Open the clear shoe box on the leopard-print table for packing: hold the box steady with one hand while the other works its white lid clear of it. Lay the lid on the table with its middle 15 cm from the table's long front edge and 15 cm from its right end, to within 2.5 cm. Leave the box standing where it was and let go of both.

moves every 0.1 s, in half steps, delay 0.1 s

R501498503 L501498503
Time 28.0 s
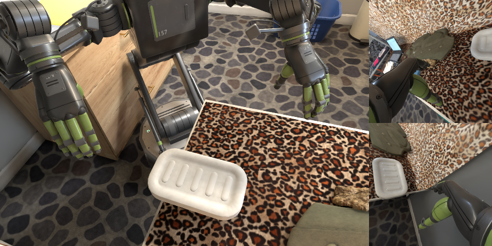C551 R442600328500600500542500409096t515488623i521606624m504606625r487607622l472604602e379596382 L560618356500600501459500591096t515512623i521394624m504394625r487393622l472396602e586604436

Rt500499499i500502499
Rt500492497i500509496m500505498r500503499
R501496503t499485492i500518489m500514492r500509495l499505497
Rt500481488i500521486m500516489r500515490l499511492
Rt500484487i500514488m500515488r500516488l498517485
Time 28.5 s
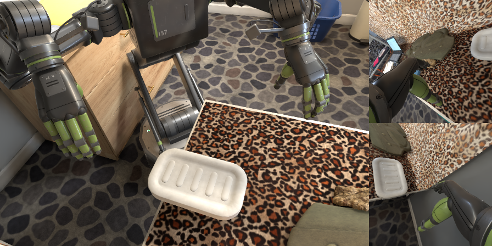C551 R442600328500600500542500409096t515480620i521614621m504612622r487610620l472606602e379596382 L560618356500600501459500591096t515512623i521394624m504394625r487393622l472396602e586604436

Rt499491492i500509492m500509492l499513488
Rt500496496m500507494r500508493
Rt500498498i500502498r500506495l499504495
Rt501499498m500503498l499503496
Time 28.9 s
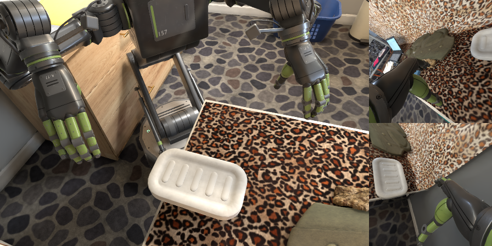C551 R442600328500600500542500409096t514465608i521629608m504628610r487627608l470622587e379596382 L560618356500600501459500591096t515512623i521394624m504394625r487393622l472396602e586604436

Re504508496
Re513518491 Le500500500
Re520526487
Re523526485
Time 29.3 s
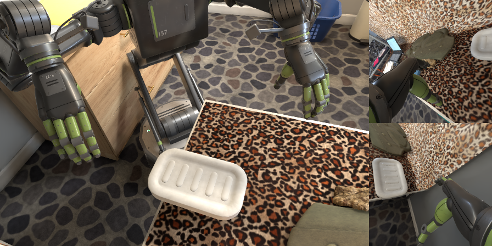C551 R442600328501600500542500409096t515464606i521630607m504630608r487631604l470623586e380598381 L560618356500600501459500591096t515512623i521394624m504394625r487393622l472396602e586604436

Re522528487
Re528530485
R503500504e527530486 L499498502t500494501i500506501m500507500r500507500l500505503
R506510505499502493500e507530499 L490502502496504500500t500489501i500512501m500512500r500512500l500509505
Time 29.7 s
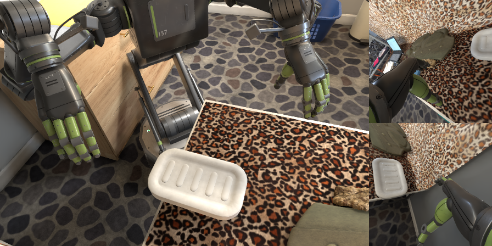C551 R442600328501600500542500409096t515464606i521630607m504631608r487631604l470623586e385604378 L560618356500600501459500591096t515512623i521394624m504394625r487393622l472396602e586604436

R509522509498506486500 L479504501489510499500t500487501i500514501m500512500r500512500l500509504
R512536512498510477500 L468506502482514500500t500488500i500511500m500512500r500512500l501510504
R517546515499512470500 L459508502479516501500t500488500i500511500m500512500r500512500l501508503
R519552516498512468500 L455508500479518498500t500488500i500511500m500512500r500512500l500510502
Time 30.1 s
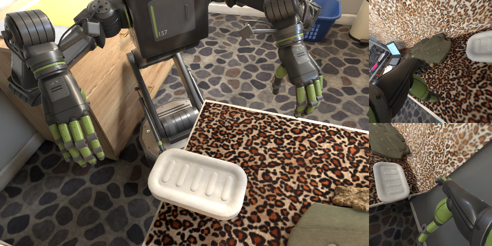C551 R444605329511599499537494407096t515464606i521630607m504631608r487631604l470623586e383611380 L555619356500600493465507593073t515498624i521410626m504408625r488408622l472407607e587607438

R517552515499512466500 L456510498479518498500t500498500i500500499m500501500r500506500l500506501
R515550514499512466500 L457512501479518501500t500489499i500504499m500502499r500505500l500506500
R515550514498512468500 L457510501479518501500t500497500i500504500m500505500r500504500
R513550513500512469500e472542553 L458510499478518500500t500496500m500505500r500503500l500503500
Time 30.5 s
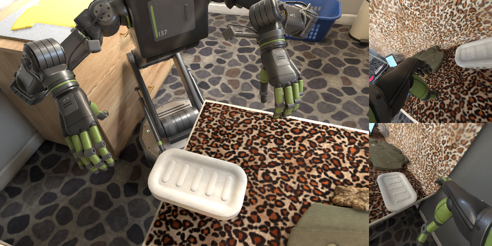C551 R449617332536593496526486404096t515464606i521630607m504631608r487631604l470623586e373620391 L545622355499597477478522595056t515488624i521417625m504416625r488419622l473417610e587614440

R511548514501512467500 L458512499478518500500t500501500i500501500m500501500
R509546513499512466500 L458510499478520500500t501486498i500507499m500502499
R506546514498512468500 L457510501479520498500t500499500i500501500m500501500
R502546514500512469500 L457512501479518498500t500492499i500505500m500504500
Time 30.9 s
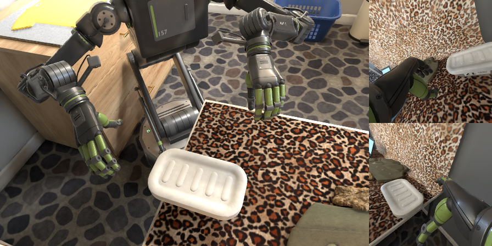C551 R452627334558581491512480403096t515464606i521630607m504631608r487631604l470623586e368631403 L535624354495592462492538592044t515482624i521423625m504421625r488422622l473419610e587620443

R498544513500512469500 L456512498479518501500t499507501i500497501m500501501
R499542511498512468500 L456510498479518501500
R499542511498512468500 L458510499478518500500i500497500m500499500e495526511
R502546510500512469500 L458512499478518500500
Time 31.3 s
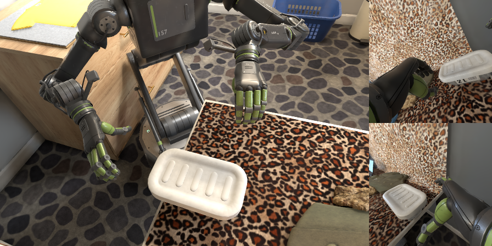C551 R452636336575564483498478403096t515464606i521630607m504631608r487631604l470623586e372648418 L525627352489585449504552585043t515482624i521423626m504423625r488422622l473419610e586627445

R505552507500512469500 L459512497478518500500
R515560501499512466500 L459512497478518500500
R523566498500512469500 L461512498480518499500
R529562495499508475500 L467510499483516498500
